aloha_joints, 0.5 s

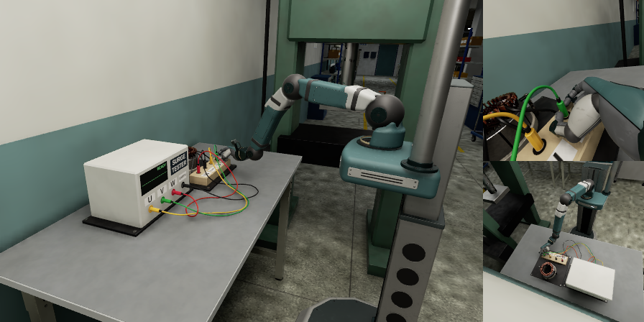R joints 12 76 80 -46 69, 794 -124 57, 79 40 -46, 49 -87 8, 9, tips 21 30 106, 18 64 108, 7 45 64. Torso joints 706. Base. Camera -15 1090 572, 45 -83 -34, -87 -48 2
[0.217, 1.318, 1.388, -0.805, 1.205, 0.09, 0.021, 0.030, 0.106, 0.018, 0.064, 0.108, 0.007, 0.045, 0.064, 0.706, 0.000, 0.000, 0.000]

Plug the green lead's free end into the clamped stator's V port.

[0.236, 1.261, 1.492, -0.853, 1.205, 0.11, 0.019, 0.029, 0.106, 0.017, 0.065, 0.108, 0.007, 0.044, 0.074, 0.707, 0.000, 0.000, 0.000]
